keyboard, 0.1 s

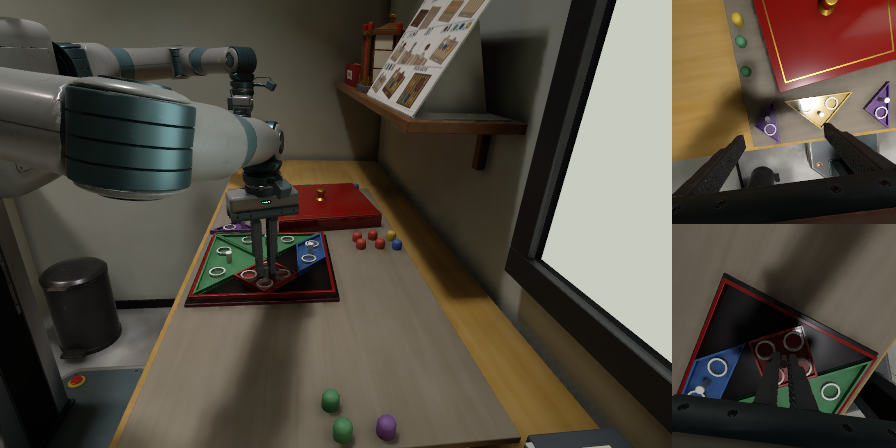R -129 400 677, 0 100 0, -90 0 -43, 13. L -270 277 1179, 0 100 0, 12 0 -99, 128. Base. Camera 1247, 2 40 92, 100 -4 0

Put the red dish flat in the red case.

R> f1 w1 z10
